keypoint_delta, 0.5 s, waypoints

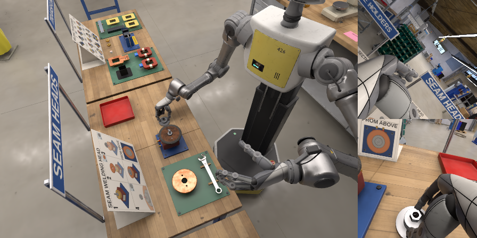R -169 1102 836, 4 93 -37, -99 0 -12, 22, tips 14 24 134, 17 75 135, 7 48 68, -11 46 60. L 116 587 294, -77 4 64, 63 -6 77, 104, tips 9 10 133, 25 -112 135, 7 -113 135, -11 -113 131. Base. Camera 1121, -5 80 60, 100 7 0

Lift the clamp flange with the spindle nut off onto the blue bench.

R500501499505499502496499500t500497500i500503500m500499500r500499500 L500500500 B500500500
